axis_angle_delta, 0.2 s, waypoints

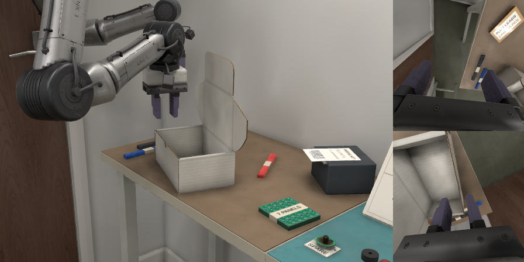R 212 -223 166, 0 0 -100, -94 33 0, 30. L 440 88 195, 0 0 -100, 0 -100 0, 94. Base. Camera -382 -1101 480, 58 74 -32, 79 -62 0

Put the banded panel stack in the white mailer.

right position: -0.1 0.0 0.0; rotation: 0.25 0.57 0.78 0.3
left position: 0.0 0.0 -0.1
base: 0.2 0.0 -0.6
